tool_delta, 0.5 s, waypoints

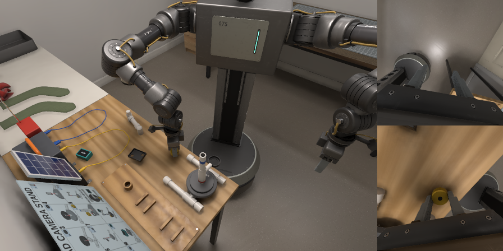R -82 805 596, 0 100 0, -11 0 99, 38. L 434 644 419, 0 100 0, -59 0 -81, 60. Base. Camera 1587, -2 73 68, 100 2 0

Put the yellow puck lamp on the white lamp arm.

R484485448500500500490 L500500500 B500500500
